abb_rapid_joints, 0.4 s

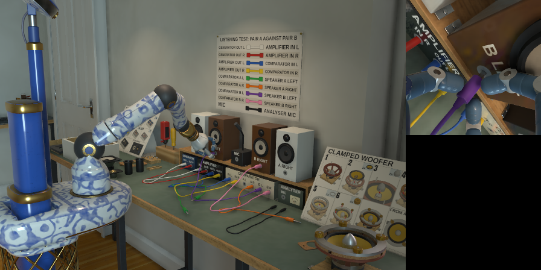R joints 27 55 54 96 67 -37 -29, 734 81 139, 74 0 -67, 33 -87 37, 23, tips 0 -20 133, 15 9 131, -17 10 133. Torso joints 527. Base. Camera -594 -1432 642, 63 75 -20, 77 -64 0
MoveAbsJ [26.6,54.8,53.8,96.1,66.9,-37.4,-29.3], vmax, fine, tool0;
g_MoveTo 22.5;
Set_thumb [0.0,-20.1,132.6];
Set_index [15.2,8.9,131.3];
Set_middle [-17.4,10.2,133.1];
Set_torso [527.3];
Set_base [0.0,0.0,0.0];

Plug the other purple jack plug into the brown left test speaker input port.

MoveAbsJ [28.8,55.4,54.9,102.3,51.7,-40.8,-15.8], vmax, fine, tool0;
g_MoveTo 23.4;
Set_thumb [0.0,-20.0,132.5];
Set_index [17.0,9.5,132.4];
Set_middle [-17.5,10.2,133.0];
